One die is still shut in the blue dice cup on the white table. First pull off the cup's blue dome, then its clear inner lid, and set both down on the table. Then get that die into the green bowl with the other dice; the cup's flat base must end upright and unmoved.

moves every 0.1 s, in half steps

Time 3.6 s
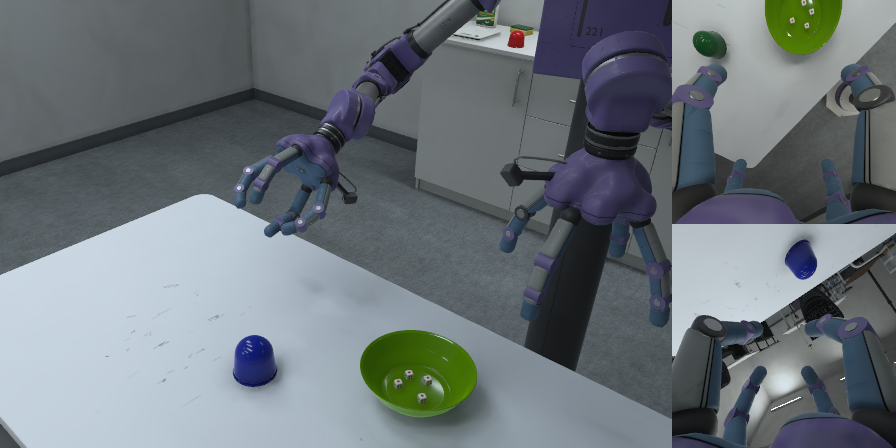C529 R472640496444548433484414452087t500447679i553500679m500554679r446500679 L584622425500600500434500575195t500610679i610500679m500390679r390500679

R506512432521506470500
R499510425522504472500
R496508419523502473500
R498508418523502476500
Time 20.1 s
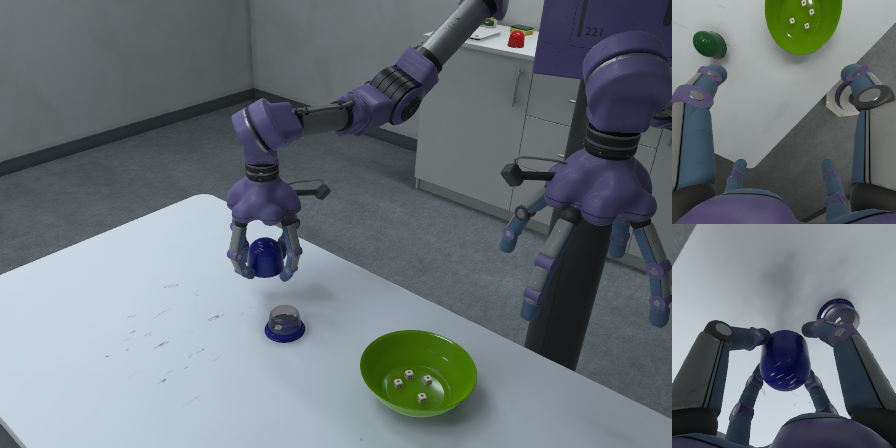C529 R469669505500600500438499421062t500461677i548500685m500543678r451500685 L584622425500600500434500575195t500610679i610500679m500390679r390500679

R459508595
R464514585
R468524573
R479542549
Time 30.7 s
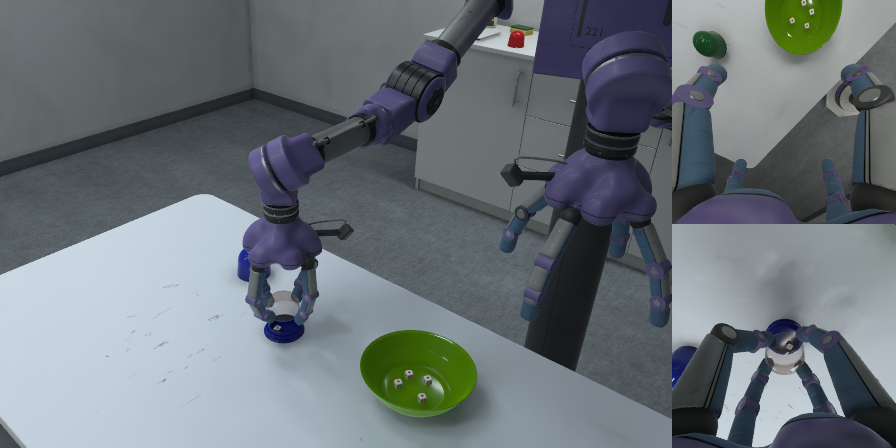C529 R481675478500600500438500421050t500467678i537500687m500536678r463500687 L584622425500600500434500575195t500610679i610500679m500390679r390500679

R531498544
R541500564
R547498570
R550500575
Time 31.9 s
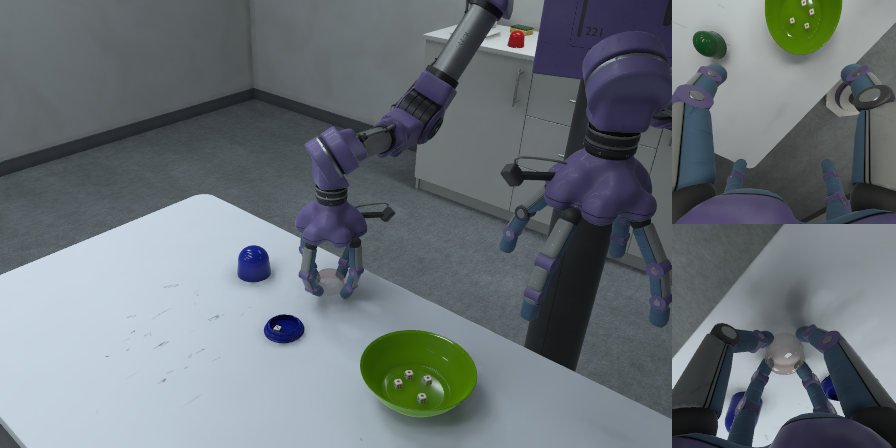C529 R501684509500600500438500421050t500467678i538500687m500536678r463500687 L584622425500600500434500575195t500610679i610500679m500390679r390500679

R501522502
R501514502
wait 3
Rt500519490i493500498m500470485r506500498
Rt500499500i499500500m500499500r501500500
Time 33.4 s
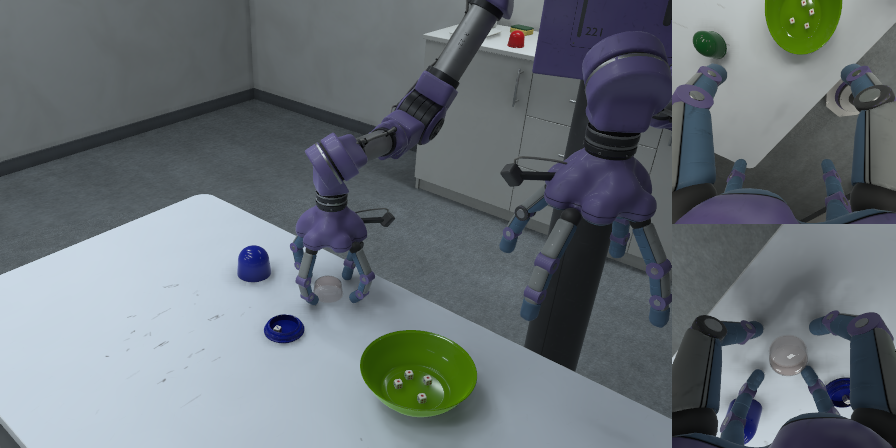C529 R501686509500600500438500421084t500448679i558500676m500552679r442500676 L584622425500600500434500575195t500610679i610500679m500390679r390500679

R500500500i491500504r509500504
Ri493500502
Rr504500501
hold
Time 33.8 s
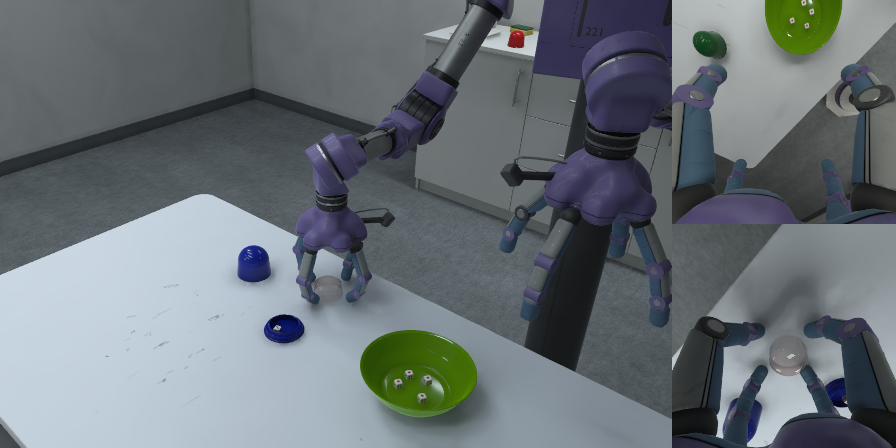C529 R501686509500600500438500421080t500450679i551500679m500550679r449500679 L584622425500600500434500575195t500610679i610500679m500390679r390500679

R500488500r502500500
R500468500
R496448493
R489434483500502500500
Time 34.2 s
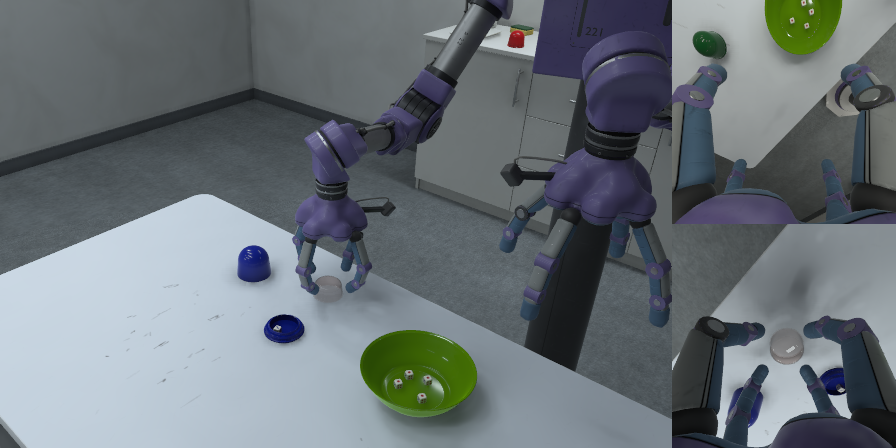C529 R501680508500600500438500421080t500450679i550500679m500550679r451500679 L584622425500600500434500575195t500610679i610500679m500390679r390500679

R475440464
R457462440502504499500
R448484422502504499500
R447494417500504500500
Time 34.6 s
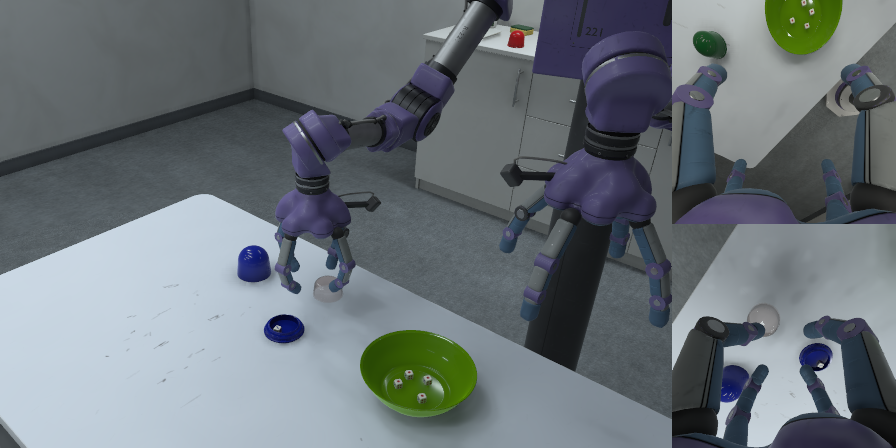C529 R492671495501600501436501423080t500450679i550500679m500550679r451500679 L584622425500600500434500575195t500610679i610500679m500390679r390500679

R450498425
R454498432499502503500
R458498439
R465500446498502504500
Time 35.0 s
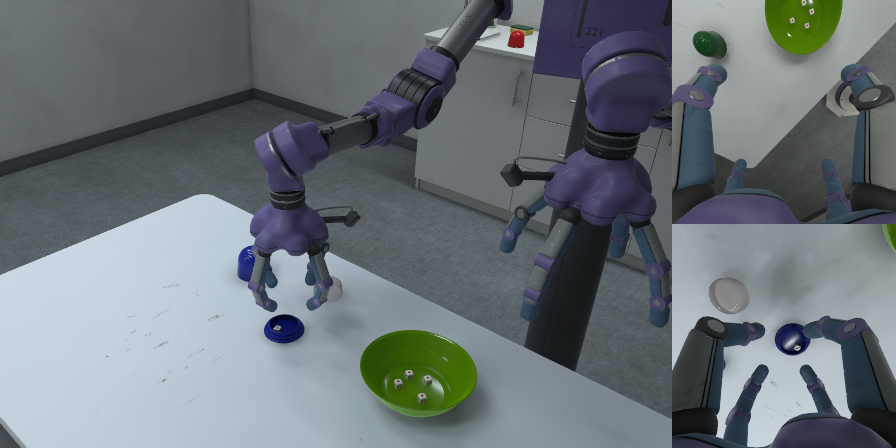C529 R483671481501600501435502424080t500450679i550500679m500550679r451500679 L584622425500600500434500575195t500610679i610500679m500390679r390500679

R473500462
hold
hold
R500502500
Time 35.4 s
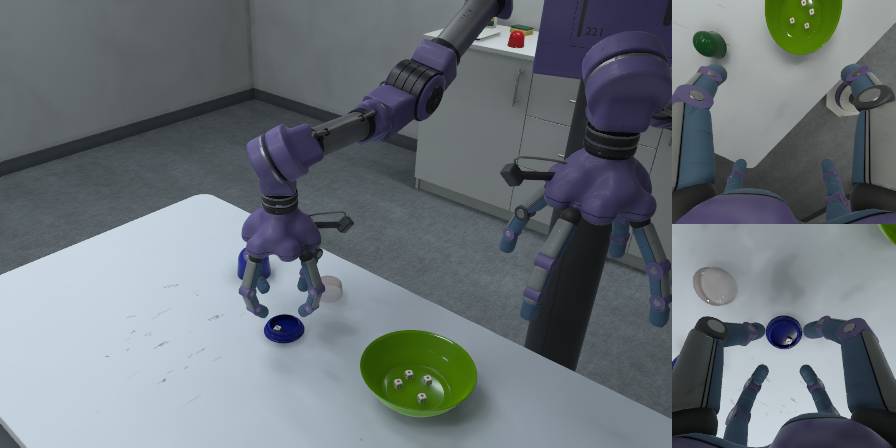C529 R480671478500600500434500425080t500450679i550500679m500550679r451500679 L584622425500600500434500575195t500610679i610500679m500390679r390500679

hold
Rr499500500
Rt500491503i514500504m500509503r486500503
Rt500474505i544500504m500528505r455500503
Rt500455503i568500495m500547503r423500490
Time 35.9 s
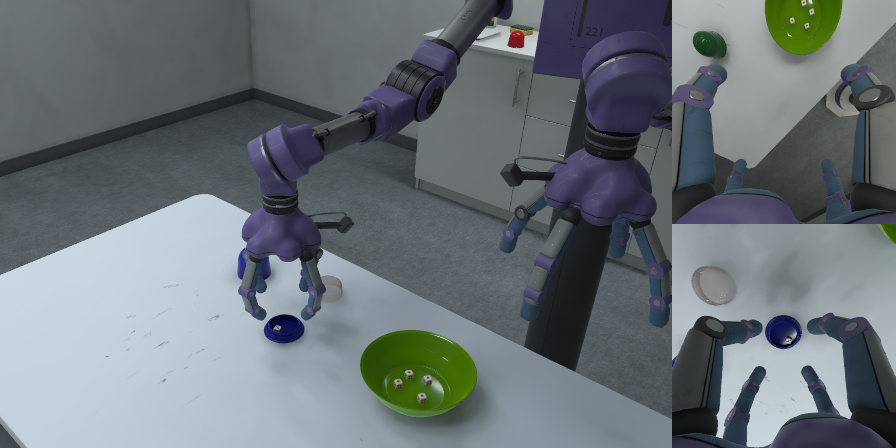C529 R480671478500600500434500425100t500440682i566500683m500559682r435500683 L584622425500600500434500575195t500610679i610500679m500390679r390500679

Rt500450497i570500482m500549497r427500482
Rt500467496i547500481m500534495r453500481
Rt500483496i524500487r479500487
Ri513500491r486500489
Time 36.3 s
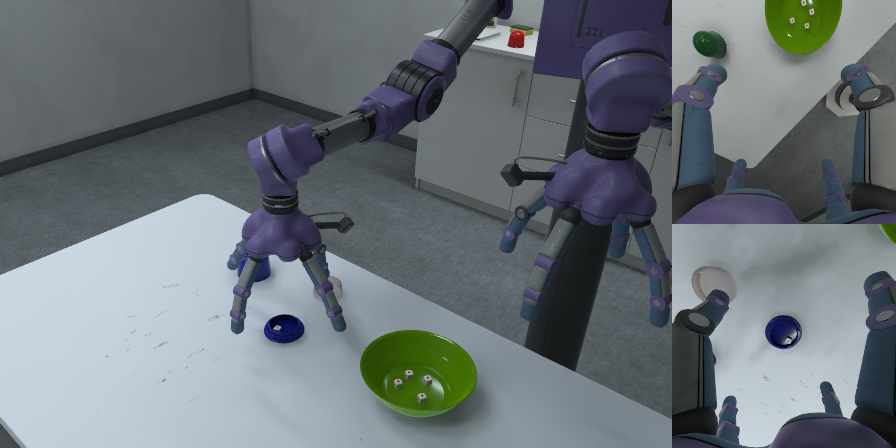C529 R480671478500600500434500425194t500393680i632500668m500606680r365500666 L584622425500600500434500575195t500610679i610500679m500390679r390500679

Rt500498499i510500492m500502499
Ri508500493
Rt500507500m500497499
Rt500520505m500479505
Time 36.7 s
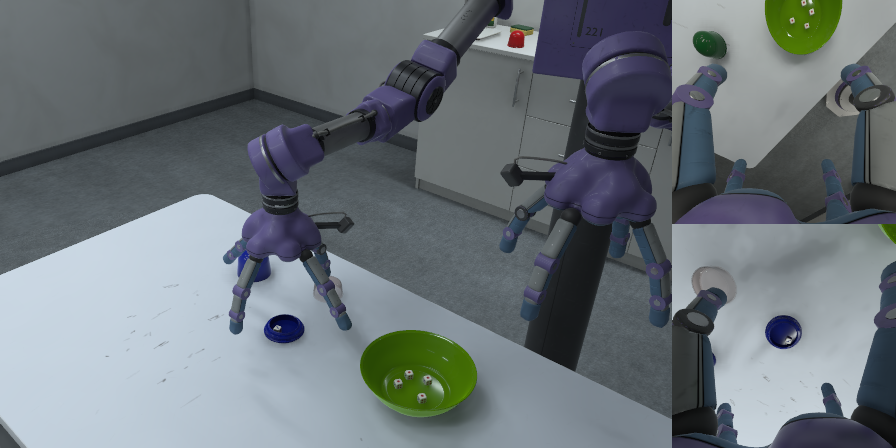C529 R480671478500600500434500425196t500391679i645500658m500608679r354500658 L584622425500600500434500575195t500610679i610500679m500390679r390500679

Rt500538509m500476506
Rt500538506m500476504
Rt500538502m500476502
Rt500538497m500476501
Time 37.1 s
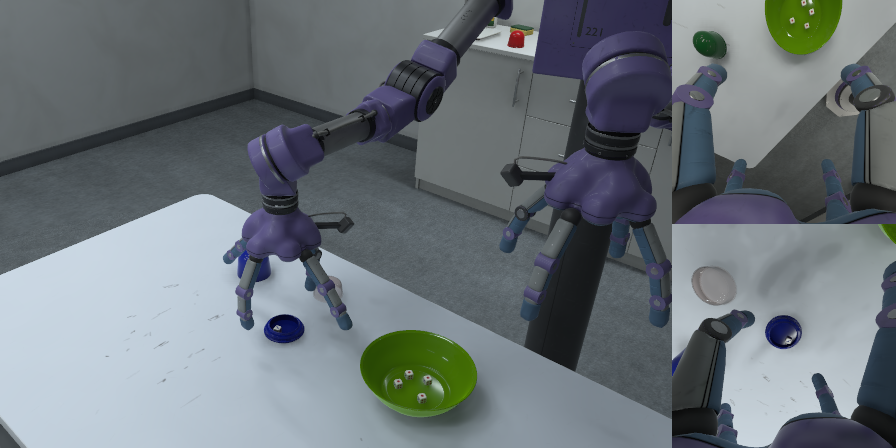C529 R480671478500600500434500425125t500435687i645500657m500580684r354500657 L584622425500600500434500575195t500610679i610500679m500390679r390500679

Rt500537493m500476499
Rt500528493m500478499
Rm500480498
Rm500483499
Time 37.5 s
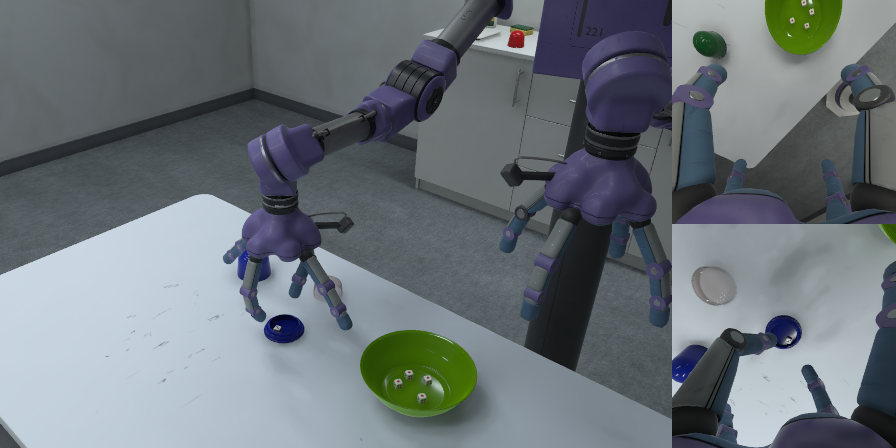C529 R480671478500600500434500425064t500472680i645500657m500555684r354500657 L584622425500600500434500575195t500610679i610500679m500390679r390500679

Rm500483498
Rm500484498
Rm500484497
Rm500487497
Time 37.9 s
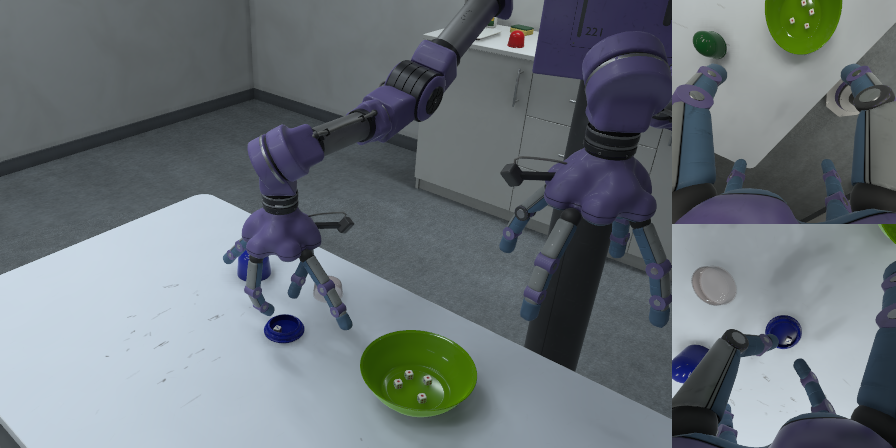C529 R480671478500600500434500425038t500475679i645500657m500533681r354500657 L584622425500600500434500575195t500610679i610500679m500390679r390500679

R500504500t500490493m500501482
R500508500500502500500t500492486m500499483
R500512500t500493485m500503487
R500512500500502500500t500499490m500498496
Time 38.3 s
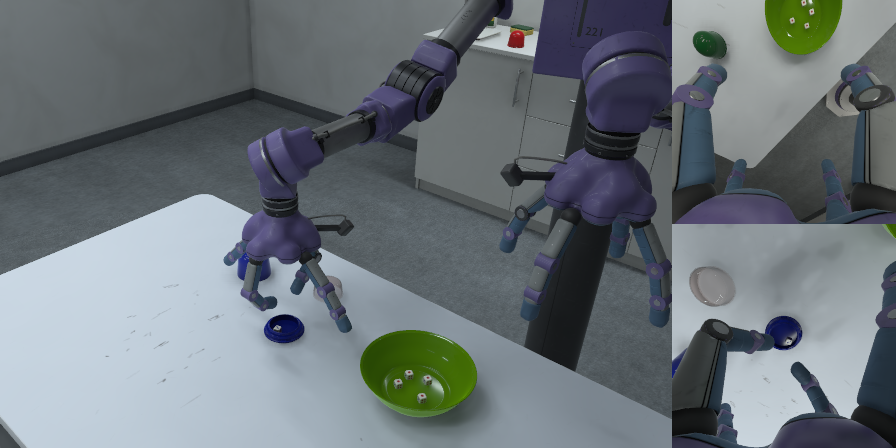C529 R480672478500600500434500425040t500468669i645500657m500528665r354500657 L584622425500600500434500575195t500610679i610500679m500390679r390500679

R502512499500502500500t500505496
R501512497500502500500t500506499
R500512500500502500500t500498502i500500501m500495498r501500501
R498512501500502500500t500505496i497500503m500484490r505500504
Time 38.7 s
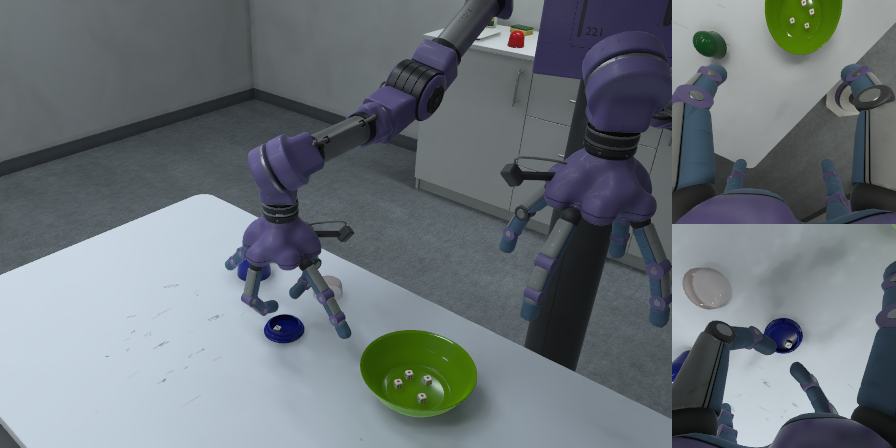C529 R480675477500600500433500426034t500472663i646500657m500525663r354500657 L584622425500600500434500575195t500610679i610500679m500390679r390500679

R498514501500502500500t500505497i499500501m500495497r501500501
R499514498500502500500t500513493i494500505m500490493r505500504
R502512499500504500500t500500502i502500498m500509506r497500498
R501512502
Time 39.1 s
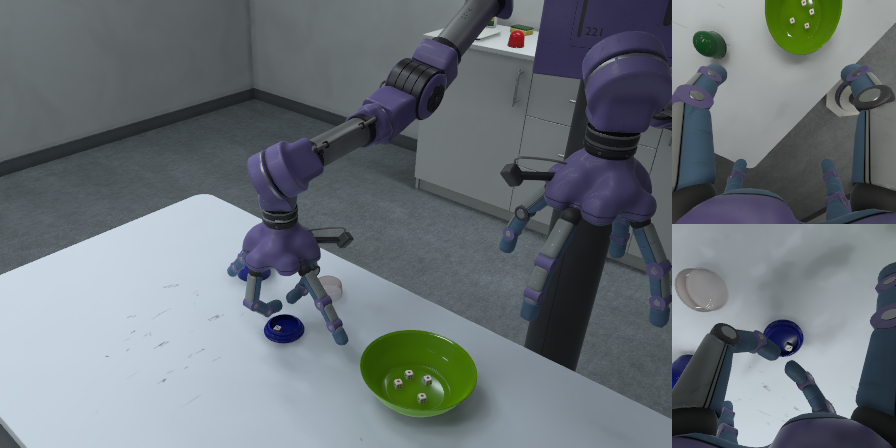C529 R480678477500600500431500428016t500480659i642500661m500516657r357500660 L584622425500600500434500575195t500610679i610500679m500390679r390500679

R498514501
R500514500
R500516500500502500500
R500520500
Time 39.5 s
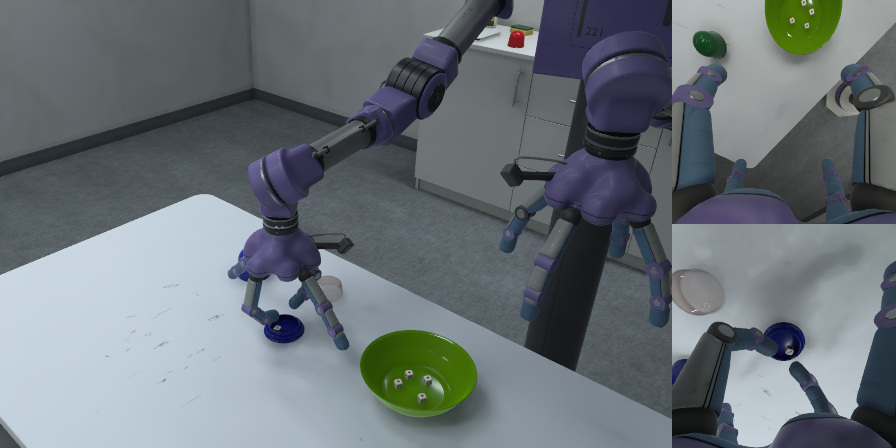C529 R480681478500600500430501428030t500475663i646500657m500525663r354500658 L584622425500600500434500575195t500610679i610500679m500390679r390500679

R500522500
R500524500
R500522500
R499522498
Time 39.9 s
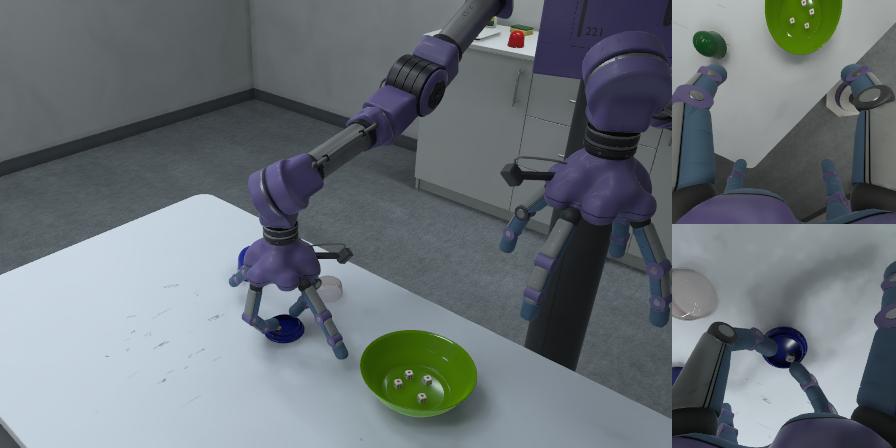C529 R480685478500600501430501428031t500475663i646500657m500525663r354500658 L584622425500600500434500575195t500610679i610500679m500390679r390500679

R500516500
hold
R501508502m500502501
hold
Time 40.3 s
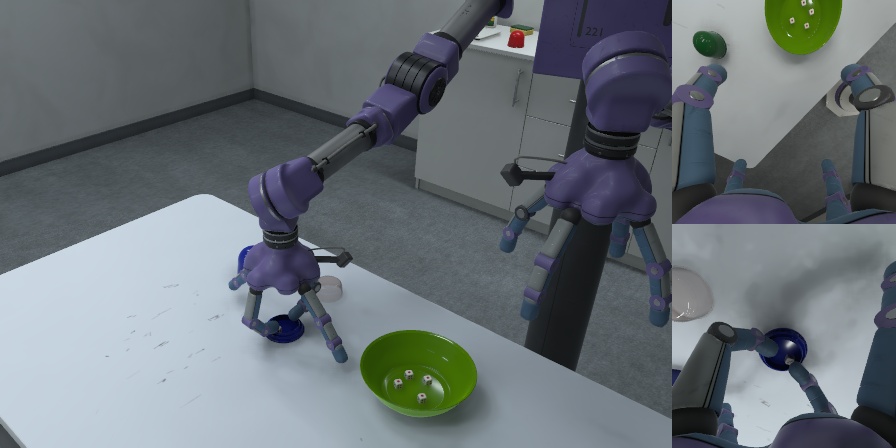C529 R480687477500600500430500428028t500475662i646500657m500523661r354500658 L584622425500600500434500575195t500610679i610500679m500390679r390500679

Rt500499502m500503502
Rt500503502m500498502
hold
Rt500504501m500497502
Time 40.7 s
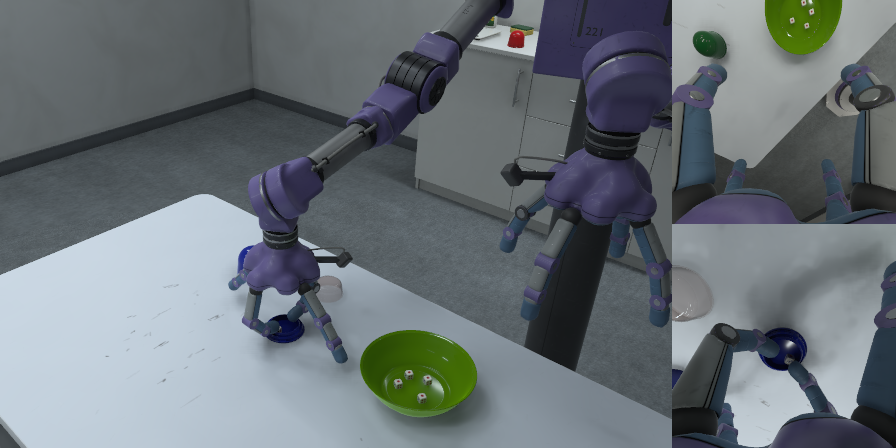C529 R480687477500600500430500428024t500478663i646500657m500521662r354500658 L584622425500600500434500575195t500610679i610500679m500390679r390500679

Rt500505500m500497501
Rt500505500m500497501
Rt500504500m500497501
Rt500504501m500497502
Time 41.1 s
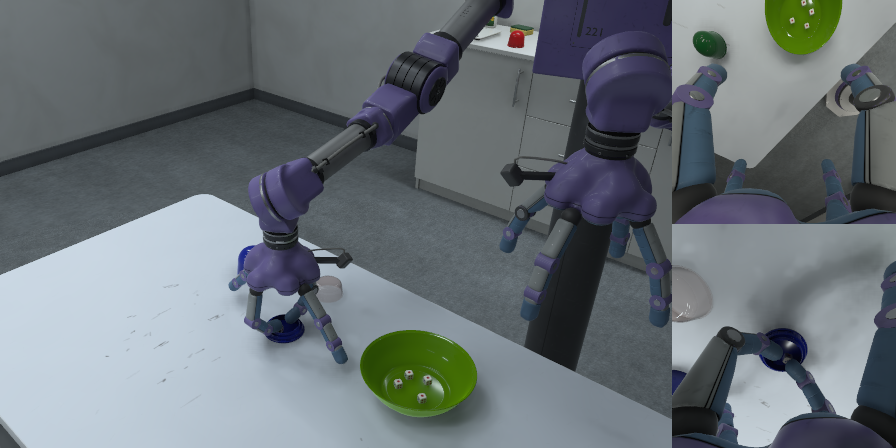C529 R480687477500600500430500428012t500484662i646500657m500516661r354500658 L584622425500600500434500575195t500610679i610500679m500390679r390500679

Rt500504500m500498502
Rt500504500m500498502
Rt500505500m500498502
Rt500504500m500498502
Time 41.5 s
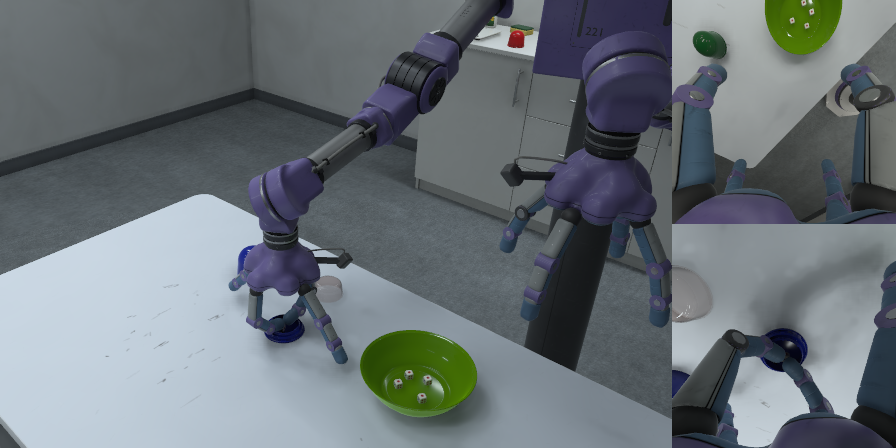C529 R480687477500600500430500428002t500489663i646500657m500510660r354500658 L584622425500600500434500575195t500610679i610500679m500390679r390500679

Rt500504500m500498502
Rt500499499m500498502
Rt500499499m500497502
Rt500501499m500502502
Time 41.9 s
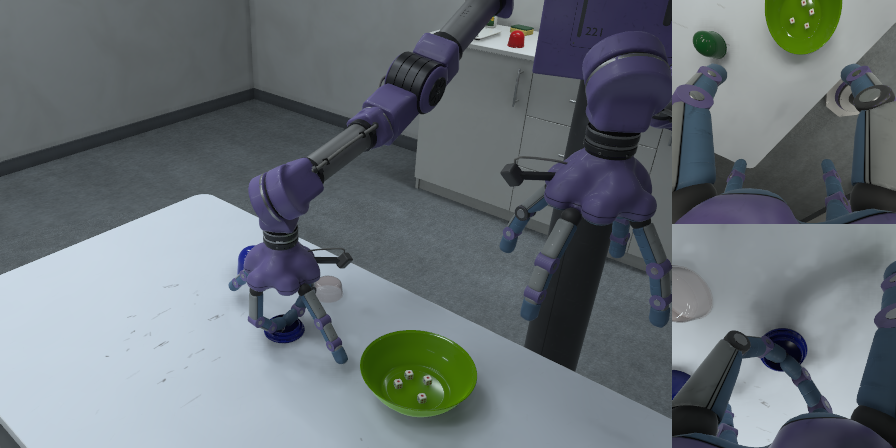C529 R480687477500600500430500428000t500489663i646500657m500506660r354500658 L584622425500600500434500575195t500610679i610500679m500390679r390500679

Rt500505498i498500502m500501500r502500502
Rt500506497i493500506m500500499r506500505
Ri492500506r507500506
Ri492500506r508500506
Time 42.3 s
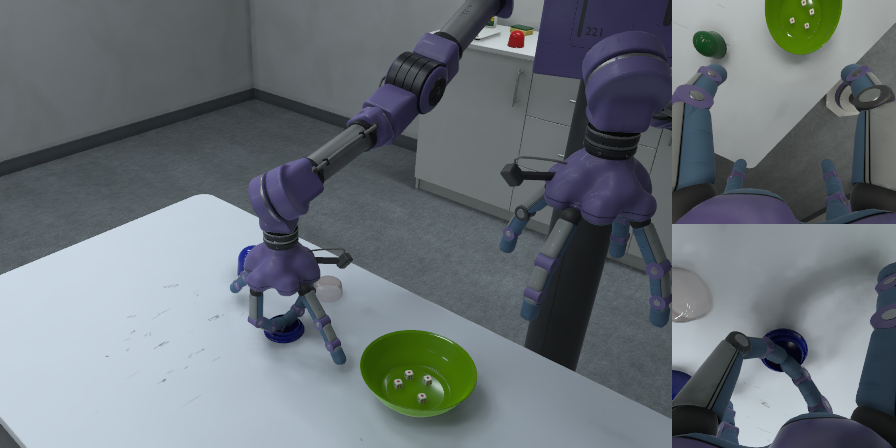C529 R480688477500600500430500428000t500491663i641500662m500507660r359500662 L584622425500600500434500575195t500610679i610500679m500390679r390500679

Ri492500506r508500506
Ri492500505r508500506
Ri492500505r508500505
R501498502i492500505r507500505
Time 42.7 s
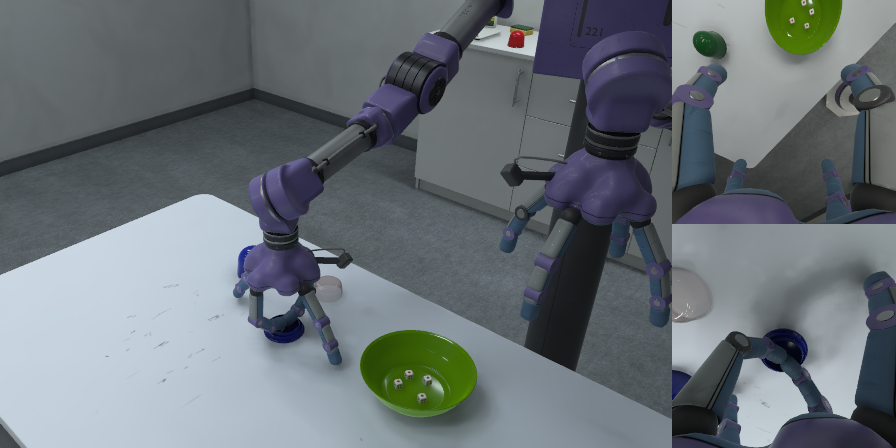C529 R480688477500600500430500428000t500491663i631500668m500507660r368500669 L584622425500600500434500575195t500610679i610500679m500390679r390500679

R501490502r505500503
R500476500i495500503r505500503
R500458500i494500503r502500501
R500450500i495500503r502500501
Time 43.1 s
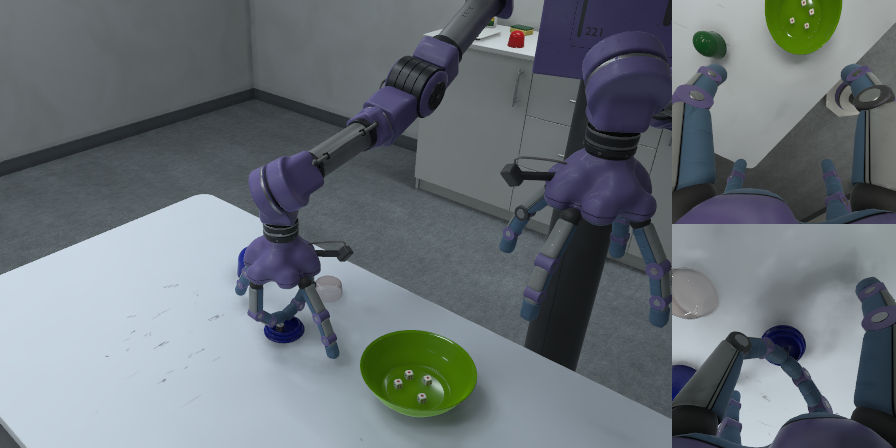C529 R480684477500600500430500428000t500492663i625500672m500507660r374500672 L584622425500600500434500575195t500610679i610500679m500390679r390500679

R498452501r502500501
R498464501
R501480502r502500501
R502490499t500502499i501500500m500500501r502500501
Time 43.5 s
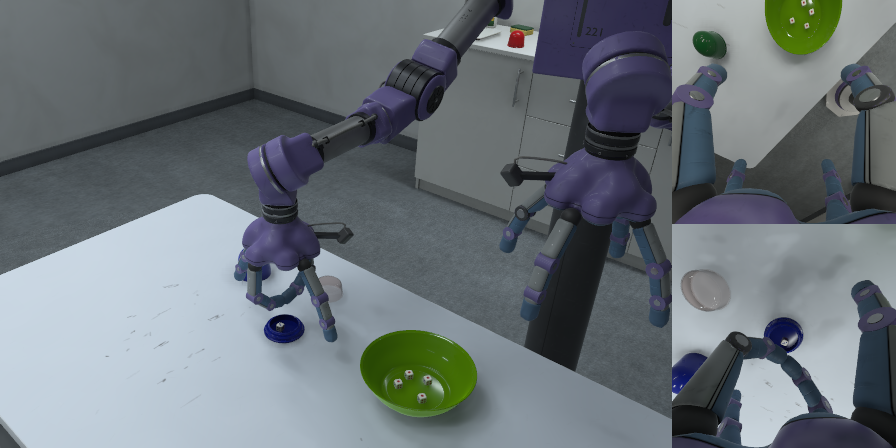C529 R480675478500600500430500428000t500492663i621500674m500507660r376500673 L584622425500600500434500575195t500610679i610500679m500390679r390500679

Ri505500498r498500499
Ri507500496r495500497
Ri506500496r494500496
Ri505500497r495500497
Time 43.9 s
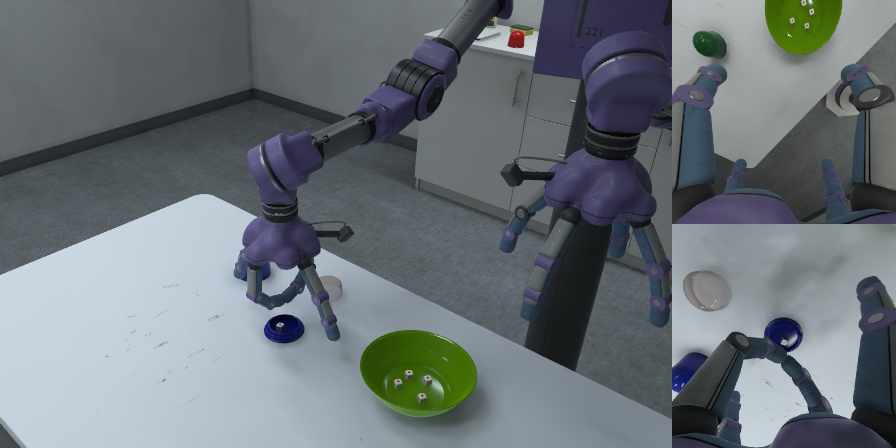C529 R480674477500600500430500428000t500492663i627500671m500508661r373500671 L584622425500600500434500575195t500610679i610500679m500390679r390500679

R500502500500502500500i504500498r496500498
R500508500500512500500t500498499i506500496m500503500r494500496
R500512500500524500500t500490499i511500492m500510501r489500492
R500514500500532500500t500486500i513500490m500515502r487500490
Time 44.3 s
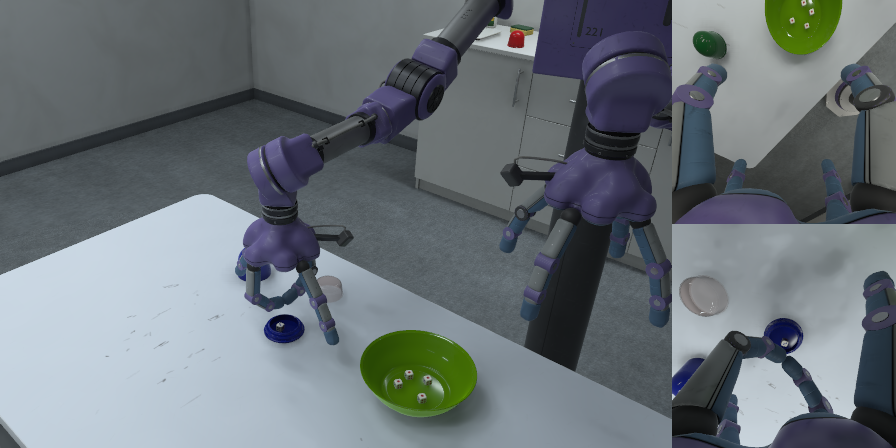C529 R480676477500600500424500435003t500489662i634500667m500511661r366500667 L584622425500600500434500575195t500610679i610500679m500390679r390500679

R500512500500532500500t500487500i512500491r488500491
R500514500500532500500
R500514500498532501500
R500514500498532501500
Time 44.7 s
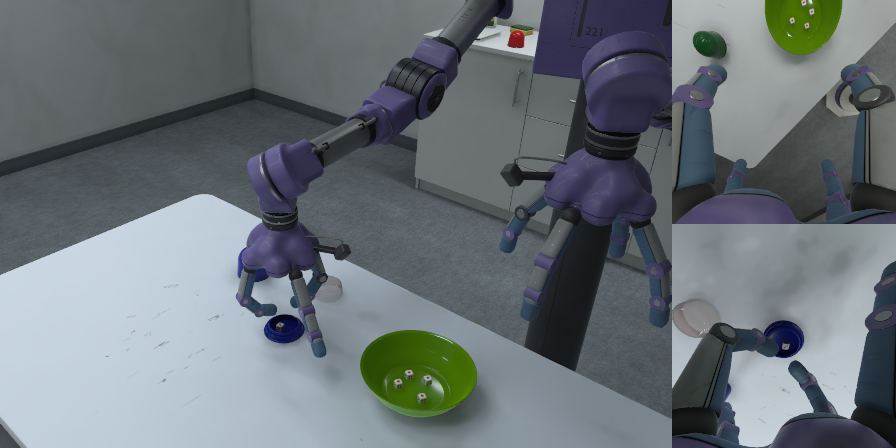C529 R480679477500600500411500455028t500476662i645500659m500523663r355500659 L584622425500600500434500575195t500610679i610500679m500390679r390500679

R499516503500528500500i502500498r498500498
R500518500500518500500
R500524500
R500524500
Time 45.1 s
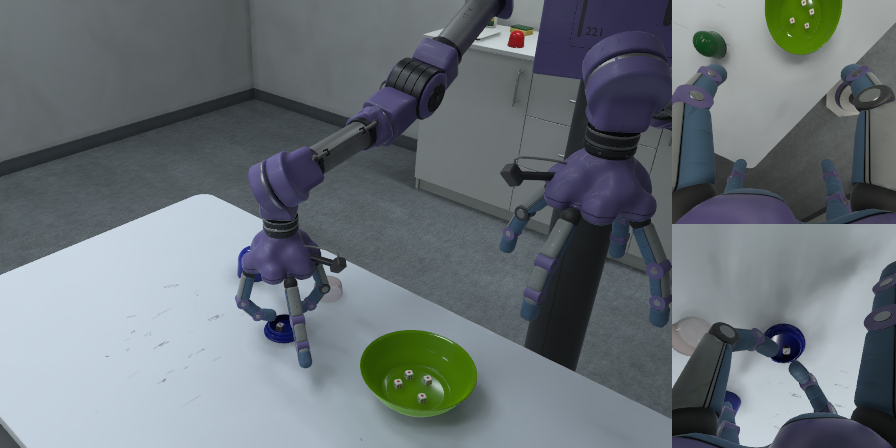C529 R480683478500600500405500468028t500476662i644500659m500523663r356500659 L584622425500600500434500575195t500610679i610500679m500390679r390500679

R500524500
R500522500
R500518500
R500512500
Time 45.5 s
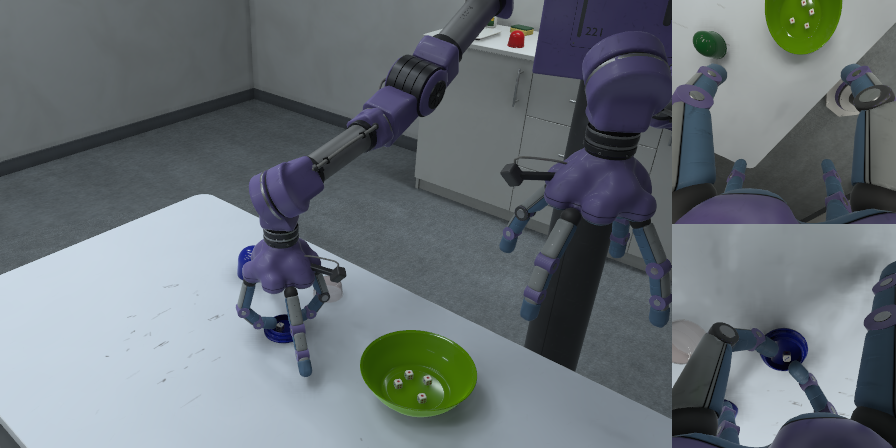C529 R480687478500600500405500468027t500476662i644500659m500523662r356500659 L584622425500600500434500575195t500610679i610500679m500390679r390500679

Rt500500501
Rm500502501
hold
Rt500499502m500503502
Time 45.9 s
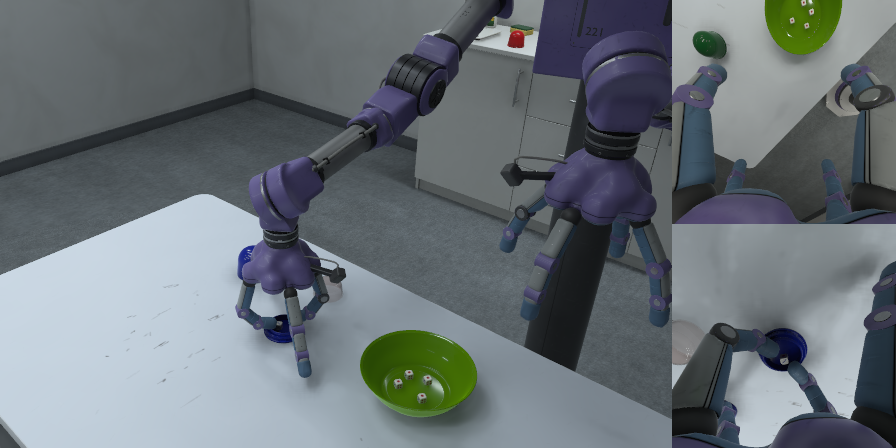C529 R480687477500600500405500468025t500477662i644500659m500522662r356500659 L584622425500600500434500575195t500610679i610500679m500390679r390500679

hold
Rm500503503
Rt500498503m501504503
Rt500503502i502500498m501498502r498500498
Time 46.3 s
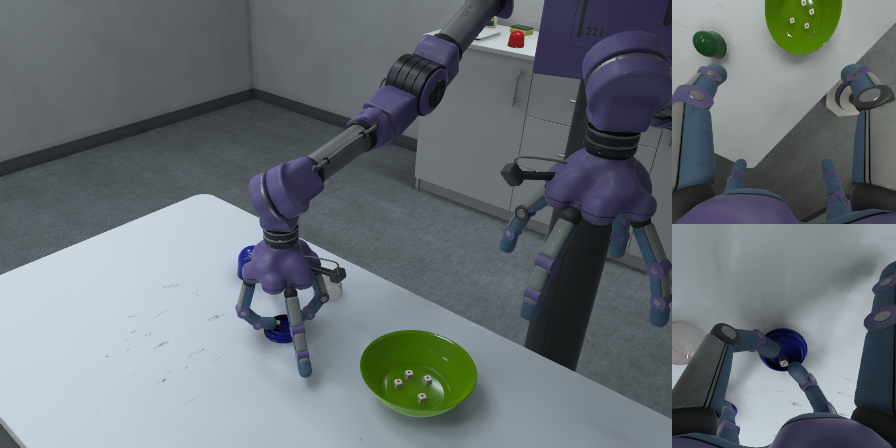C529 R480687477500600500405500468025t500478662i644500659m500523662r356500659 L584622425500600500434500575195t500610679i610500679m500390679r390500679

Rt500504501m500497501
Rt500504501m500496501
Rt500505500m500496501
Rt500504500m500497501
